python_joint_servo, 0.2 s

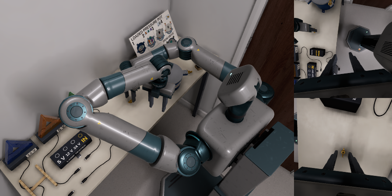R joints 93 0 -104 73 -83 78 -31, 638 94 47, 0 0 -100, 98 22 0, 44. L joints 128 37 -87 136 -51 87 35, 338 137 328, 0 0 -100, -89 -46 0, 50. Torso joints 700. Base. Camera -99 546 1189, 47 -37 -80, -63 -78 -1
right.servo_j([1.616, 0.003, -1.811, 1.265, -1.454, 1.355, -0.549])
right.gripper.move(0.044)
left.servo_j([2.228, 0.653, -1.512, 2.368, -0.885, 1.514, 0.613])
left.gripper.move(0.050)
torso.move(0.700)
base.move(0.000, 0.000, 0.000)

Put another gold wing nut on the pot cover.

right.servo_j([1.582, -0.003, -1.828, 1.249, -1.477, 1.330, -0.552])
